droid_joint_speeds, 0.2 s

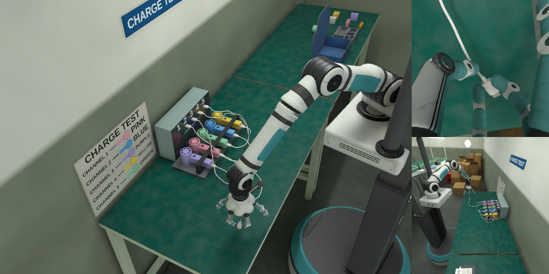R joints -71 57 80 -5 46 -43, 277 576 70, 5 -7 -100, -46 89 -8, 25, tips 0 -17 144, 93 -30 143, 14 17 145, -15 16 145, -94 -30 143. Torso joints 759. Base. Camera -248 1256 1218, 53 -54 -65, -75 -65 -7

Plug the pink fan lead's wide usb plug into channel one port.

[0.27, 0.05, -0.22, 0.06, 0.08, 1.12, 0.86, 0.000, 0.000, 0.000, 0.000, 0.000, 0.000, 0.000, 0.000, 0.000, 0.000, 0.000, 0.000, 0.000, 0.000, 0.000, 0.000, 0.000, 0.000, 0.00]
